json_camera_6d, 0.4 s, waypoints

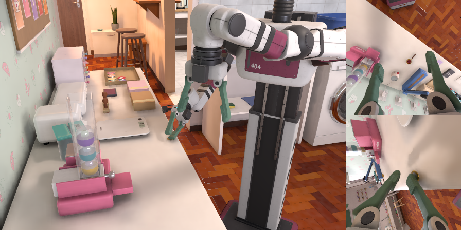R -9 77 1194, -40 77 -50, 46 64 62, 17. L 73 -9 702, -2 91 41, 89 20 -42, 100. Camera 597, 0 -91 -42
{"right": {"position": [-0.009, 0.077, 1.194], "rotation": [-0.794, -0.016, 0.608, 0.459, 0.639, 0.617], "gripper": 0.017}, "left": {"position": [0.073, -0.009, 0.702], "rotation": [0.462, -0.355, 0.813, 0.887, 0.203, -0.415], "gripper": 0.100}}

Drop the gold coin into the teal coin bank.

{"right": {"position": [-0.014, 0.069, 1.205], "rotation": [-0.760, -0.042, 0.648, 0.478, 0.639, 0.602], "gripper": 0.018}, "left": {"position": [0.071, -0.009, 0.703], "rotation": [0.462, -0.355, 0.813, 0.887, 0.201, -0.416], "gripper": 0.100}}
